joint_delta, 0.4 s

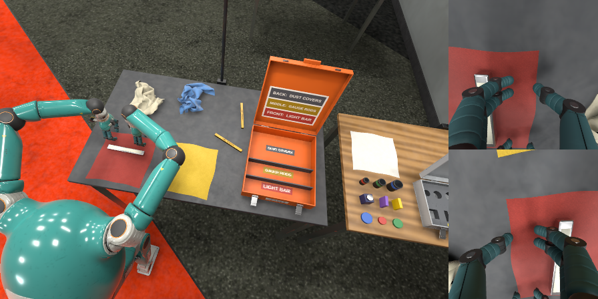R joints 122 49 -76 84 97 -92 -118, 573 -77 35, 0 0 -100, -100 -1 0, 34, tips 0 -26 145, 12 25 146, -12 25 146. L joints 143 50 -110 85 -62 72 57, 571 84 35, 0 -1 -100, 100 2 0, 31, tips 0 25 145, 12 -23 146, -12 -23 146. Torso joints 316. Base. Camera 38 -569 1124, 46 5 -89, 19 -98 5

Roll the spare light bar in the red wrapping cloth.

R485501499508493511500498t500500501i500499501m500499501 L486499499504492485499501t500500500i500500500m500500500 B500500500
